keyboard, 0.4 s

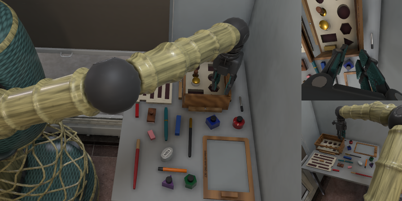R 233 952 821, 0 100 0, 89 1 -45, 32. Camera 1074, -1 78 62, 100 1 0

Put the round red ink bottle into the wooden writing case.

> d39 f12 s73 e13
